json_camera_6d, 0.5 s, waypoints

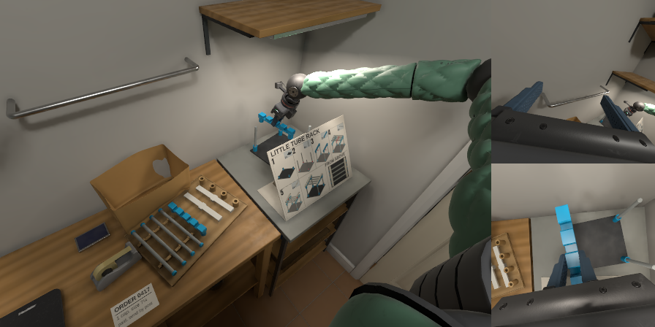R 133 -181 992, -27 45 85, 72 -49 49, 22. L -515 -132 314, 3 -66 75, 100 -2 -6, 110. Base. Head -22 45. Camera 810, 0 -71 -71
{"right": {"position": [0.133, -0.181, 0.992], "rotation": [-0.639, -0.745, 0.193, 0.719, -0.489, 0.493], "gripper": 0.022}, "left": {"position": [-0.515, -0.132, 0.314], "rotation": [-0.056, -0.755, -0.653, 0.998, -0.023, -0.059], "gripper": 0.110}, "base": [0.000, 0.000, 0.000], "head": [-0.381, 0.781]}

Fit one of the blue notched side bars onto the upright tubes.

{"right": {"position": [0.234, -0.251, 1.089], "rotation": [-0.628, -0.752, 0.202, 0.732, -0.483, 0.480], "gripper": 0.000}, "left": {"position": [-0.515, -0.132, 0.314], "rotation": [-0.056, -0.754, -0.654, 0.998, -0.023, -0.059], "gripper": 0.110}, "base": [0.000, 0.000, 0.000], "head": [-0.379, 0.780]}
